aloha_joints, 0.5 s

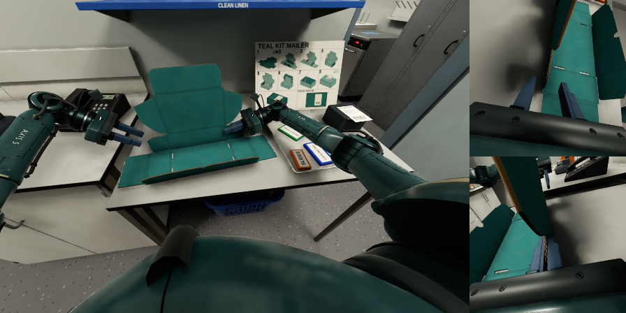R joints 60 34 -59 54 -40 74 -91, 585 -136 54, 3 97 -24, 100 -3 0, 3. L joints 65 30 -43 55 -79 91 -74, 593 171 78, -2 -76 -64, -100 3 0, 40. Torso joints 306. Base. Head -17 46. Camera 106 -23 415, 66 -20 -72, -29 -96 0
[1.134, 0.527, -0.747, 0.963, -1.377, 1.584, -1.295, 0.36, 1.041, 0.602, -1.022, 0.940, -0.704, 1.291, -1.584, 0.02, 0.306, 0.000, 0.000, 0.000, -0.291, 0.804]

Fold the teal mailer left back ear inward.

[0.990, 0.602, -0.792, 1.347, -1.525, 1.322, -0.893, 0.36, 1.043, 0.603, -1.025, 0.943, -0.711, 1.288, -1.583, 0.03, 0.306, 0.000, 0.000, 0.000, -0.289, 0.802]
